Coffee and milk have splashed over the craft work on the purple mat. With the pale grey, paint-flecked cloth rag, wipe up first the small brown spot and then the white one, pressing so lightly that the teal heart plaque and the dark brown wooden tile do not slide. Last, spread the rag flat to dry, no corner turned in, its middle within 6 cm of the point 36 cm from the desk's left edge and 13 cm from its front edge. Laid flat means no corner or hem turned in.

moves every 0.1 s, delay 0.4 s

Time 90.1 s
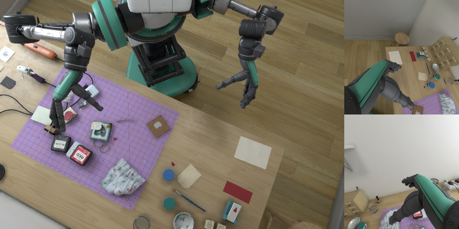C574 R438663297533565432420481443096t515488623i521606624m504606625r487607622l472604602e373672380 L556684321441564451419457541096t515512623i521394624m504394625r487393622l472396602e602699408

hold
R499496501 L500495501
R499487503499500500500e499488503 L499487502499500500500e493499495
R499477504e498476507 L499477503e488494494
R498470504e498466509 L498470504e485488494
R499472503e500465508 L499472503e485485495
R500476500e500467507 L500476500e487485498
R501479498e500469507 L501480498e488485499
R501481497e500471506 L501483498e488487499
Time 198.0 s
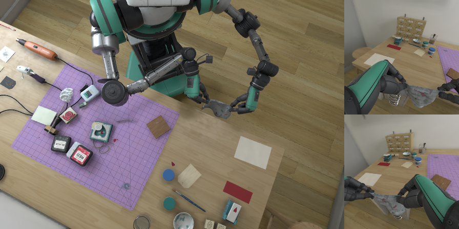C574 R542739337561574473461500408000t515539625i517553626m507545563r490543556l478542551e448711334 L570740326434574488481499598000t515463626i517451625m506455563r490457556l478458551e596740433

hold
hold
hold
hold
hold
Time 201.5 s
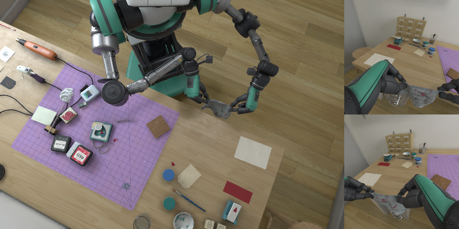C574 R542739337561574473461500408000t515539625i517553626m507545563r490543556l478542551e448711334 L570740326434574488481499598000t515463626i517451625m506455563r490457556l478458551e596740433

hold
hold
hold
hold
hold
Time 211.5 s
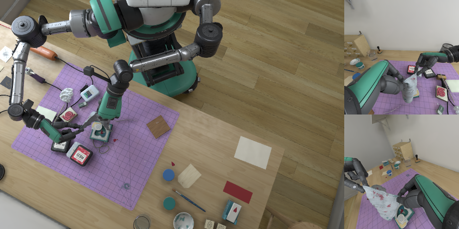C574 R413724301576558529535500406000t515539625i517553626m507545563r490543556l478542551e364696393 L435708312447585502503500600000t515463626i517450625m506455563r490457556l478458551e536684375

hold
hold
hold
hold
hold
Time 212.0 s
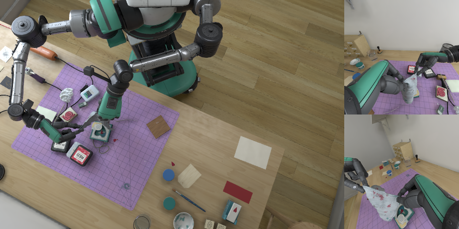C574 R413724301576558529535500406000t515539625i517553626m507545563r490543556l478542551e364696393 L435708312447585502503500600000t515463626i517450625m506455563r490457556l478458551e536684375

hold
hold
hold
hold
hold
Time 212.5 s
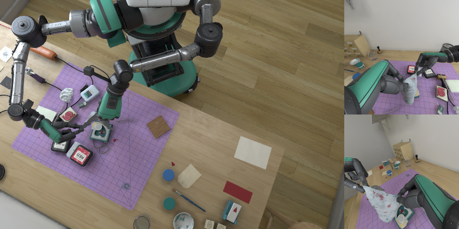C574 R413724301576558529535500406000t515539625i517553626m507545563r490543556l478542551e364696393 L435708312447585502503500600000t515463626i517450625m506455563r490457556l478458551e536684375

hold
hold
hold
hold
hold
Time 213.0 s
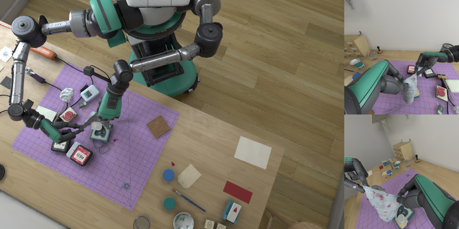C574 R413724301576558529535500406000t515539625i517553626m507545563r490543556l478542551e364696393 L435708312447585502503500600000t515463626i517450625m506455563r490457556l478458551e536684375

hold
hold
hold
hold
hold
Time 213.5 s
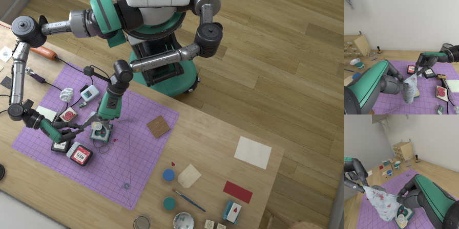C574 R413724301576558529535500406000t515539625i517553626m507545563r490543556l478542551e364696393 L435708312447585502503500600000t515463626i517450625m506455563r490457556l478458551e536684375

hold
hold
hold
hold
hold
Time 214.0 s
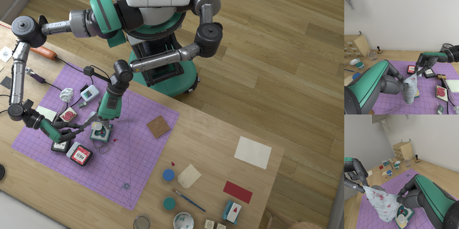C574 R413724301576558529535500406000t515539625i517553626m507545563r490543556l478542551e364696393 L435708312447585502503500600000t515463626i517450625m506455563r490457556l478458551e536684375

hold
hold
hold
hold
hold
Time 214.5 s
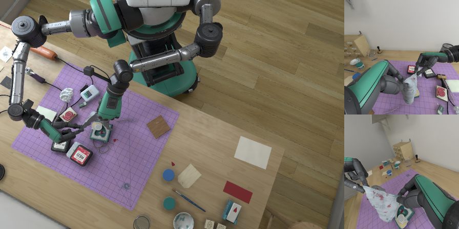C574 R413724301576558529535500406000t515539625i517553626m507545563r490543556l478542551e364696393 L435708312447585502503500600000t515463626i517450625m506455563r490457556l478458551e536684375

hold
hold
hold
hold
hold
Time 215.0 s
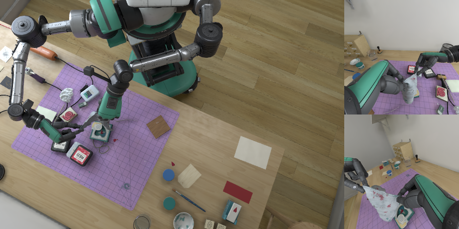C574 R413724301576558529535500406000t515539625i517553626m507545563r490543556l478542551e364696393 L435708312447585502503500600000t515463626i517450625m506455563r490457556l478458551e536684375

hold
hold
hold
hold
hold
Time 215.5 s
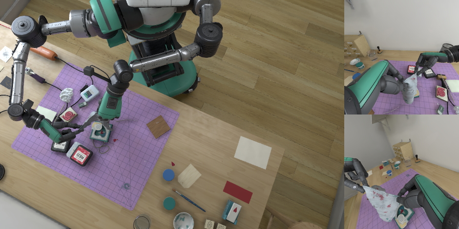C574 R413724301576558529535500406000t515539625i517553626m507545563r490543556l478542551e364696393 L435708312447585502503500600000t515463626i517450625m506455563r490457556l478458551e536684375

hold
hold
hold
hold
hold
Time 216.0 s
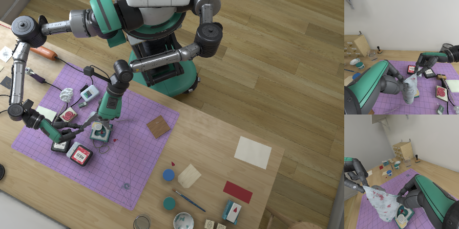C574 R413724301576558529535500406000t515539625i517553626m507545563r490543556l478542551e364696393 L435708312447585502503500600000t515463626i517450625m506455563r490457556l478458551e536684375

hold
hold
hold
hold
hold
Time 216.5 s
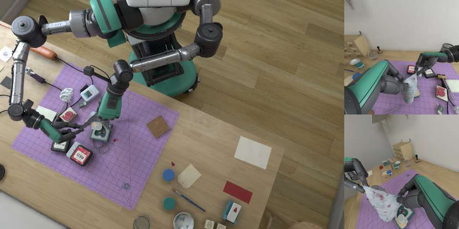C574 R413724301576558529535500406000t515539625i517553626m507545563r490543556l478542551e364696393 L435708312447585502503500600000t515463626i517450625m506455563r490457556l478458551e536684375

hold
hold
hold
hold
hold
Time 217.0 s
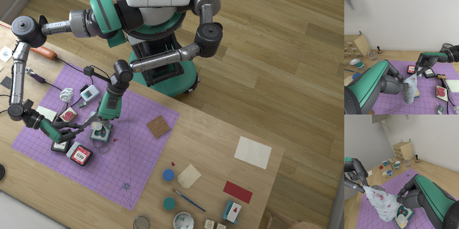C574 R413724301576558529535500406000t515539625i517553626m507545563r490543556l478542551e364696393 L435708312447585502503500600000t515463626i517450625m506455563r490457556l478458551e536684375

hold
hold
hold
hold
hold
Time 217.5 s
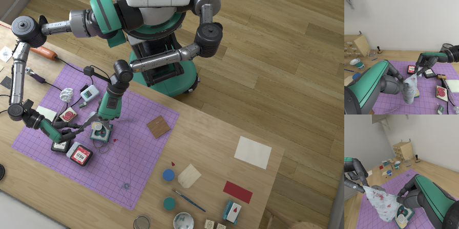C574 R413724301576558529535500406000t515539625i517553626m507545563r490543556l478542551e364696393 L435708312447585502503500600000t515463626i517450625m506455563r490457556l478458551e536684375

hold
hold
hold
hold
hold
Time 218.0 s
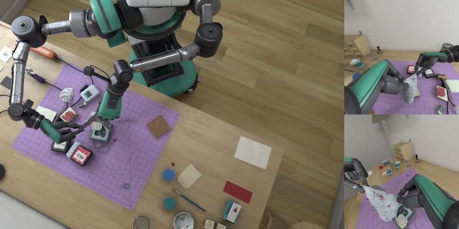C574 R413724301576558529535500406000t515539625i517553626m507545563r490543556l478542551e364696393 L435708312447585502503500600000t515463626i517450625m506455563r490457556l478458551e536684375

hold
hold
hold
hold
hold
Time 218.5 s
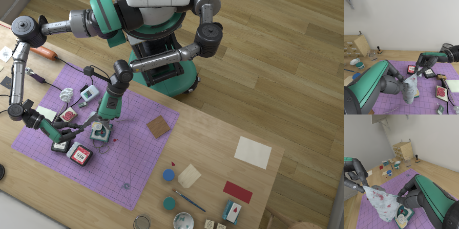C574 R413724301576558529535500406000t515539625i517553626m507545563r490543556l478542551e364696393 L435708312447585502503500600000t515463626i517450625m506455563r490457556l478458551e536684375

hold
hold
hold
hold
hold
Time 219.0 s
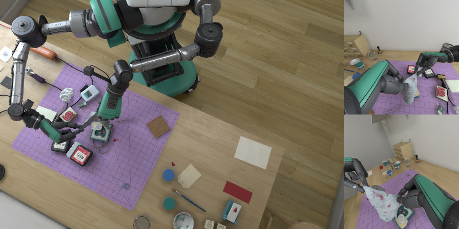C574 R413724301576558529535500406000t514539625i517553626m507545563r490543556l478542551e364696393 L435708312447585502503500600000t515463626i517450625m506455563r490457556l478458551e536684375

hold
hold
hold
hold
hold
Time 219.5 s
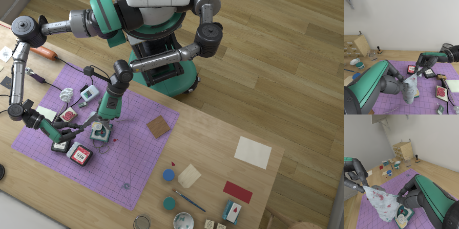C574 R413724301576558529535500406000t514539625i517553626m507545563r490543556l478542551e364696393 L435708312447585502503500600000t515463626i517450625m506455563r490457556l478458551e536684375

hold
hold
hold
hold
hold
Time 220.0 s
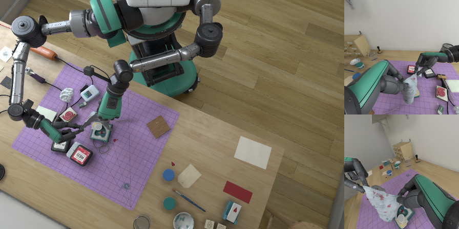C574 R413724301576558529535500406000t514539625i517553626m507545563r490543556l478542551e364696393 L435708312447585502503500600000t515463626i517450625m506455563r490457556l478458551e536684375

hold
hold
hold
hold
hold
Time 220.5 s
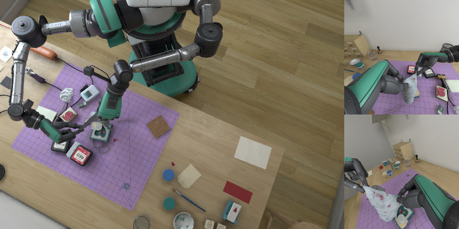C574 R413724301576558529535500406000t514539625i517553626m507545563r490543556l478542551e364696393 L435708312447585502503500600000t515463626i517450625m506455563r490457556l478458551e536684375

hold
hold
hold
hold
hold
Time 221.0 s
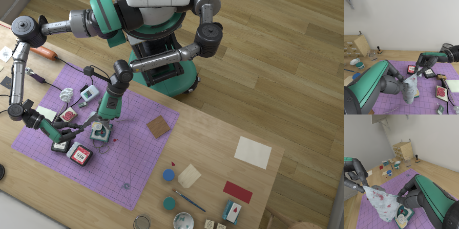C574 R413724301576558529535500406000t514539625i517553626m507545563r490543556l478542551e364696393 L435708312447585502503500600000t515463626i517450625m506455563r490457556l478458551e536684375

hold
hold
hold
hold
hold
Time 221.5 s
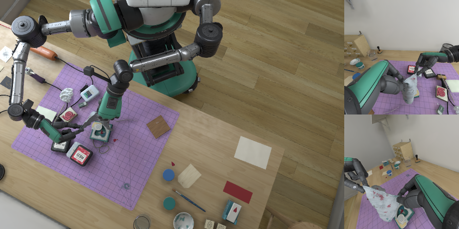C574 R413724301576558529535500406000t514539625i517553626m507545563r490543556l478542551e364696393 L435708312447585502503500600000t515463626i517450625m506455563r490457556l478458551e536684375

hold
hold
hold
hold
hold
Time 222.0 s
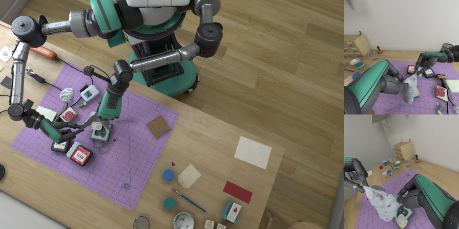C574 R413724301576558529535500406000t514539625i517553626m507545563r490543556l478542551e364696393 L435708312447585502503500600000t515463626i517450625m506455563r490457556l478458551e536684375

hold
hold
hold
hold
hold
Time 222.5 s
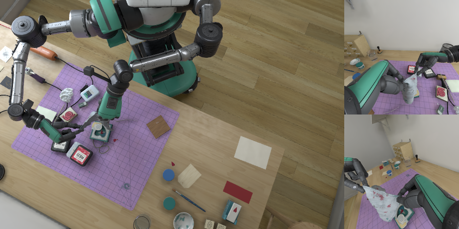C574 R413724301576558529535500406000t514539625i517553626m507545563r490543556l478542551e364696393 L435708312447585502503500600000t515463626i517450625m506455563r490457556l478458551e536684375

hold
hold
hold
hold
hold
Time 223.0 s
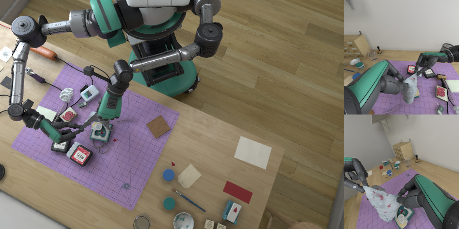C574 R413724301576558529535500406000t514539625i517553626m507545563r490543556l478542551e364696393 L435708312447585502503500600000t515463626i517450625m506455563r490457556l478458551e536684375

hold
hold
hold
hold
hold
